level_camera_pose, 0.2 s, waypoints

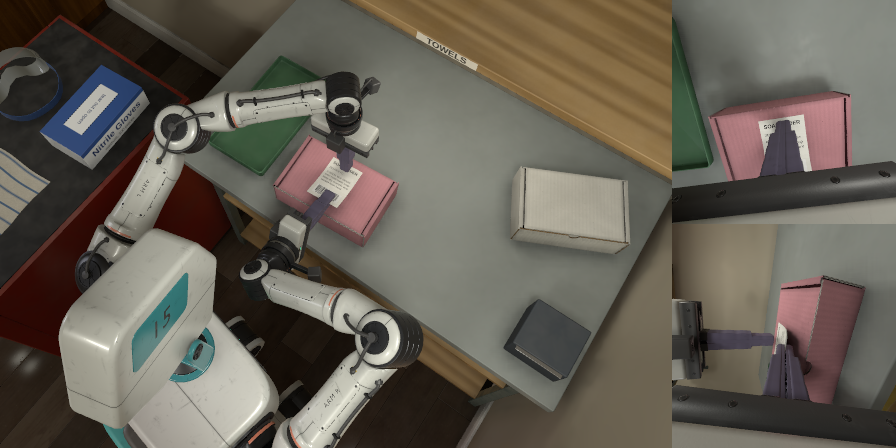R -18 1115 502, 49 34 80, -18 94 -29, 0. L 22 1109 580, 4 100 -2, 85 -4 -52, 0. Base. Camera 1204, 0 93 37, 100 0 0
R495779376549534580482594471000 L506777395504600498585496448000 B500500500

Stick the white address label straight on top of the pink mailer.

L505781394503600499585497448000
